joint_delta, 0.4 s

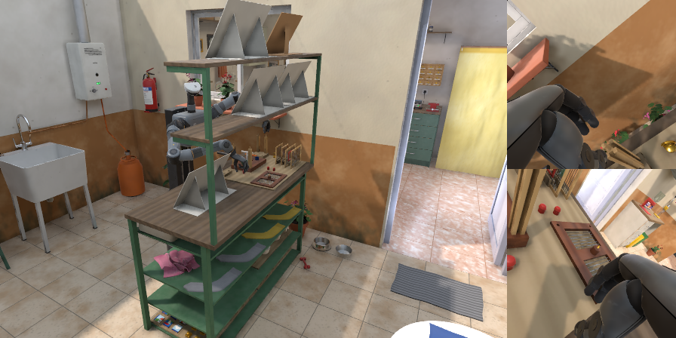R joints 37 52 -40 114 50 -67 24, 590 -123 995, 0 -1 -100, 84 55 0, 37, tips 17 20 124, 26 73 125, 6 73 125, -13 40 67. L joints 125 100 -124 104 -104 98 -69, 469 452 1137, 1 0 -100, 5 -100 0, 32, tips 17 -23 123, 26 -71 124, 6 -71 124, -13 -40 67. Torso joints 710. Base. Camera 1816 -1952 1857, -49 80 -36, 85 52 0

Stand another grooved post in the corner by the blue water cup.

R500500500500500500500499t500500500i500500500m500500500r500500499 L467487493506497467529501t500499500i500500500m500501500r500500500
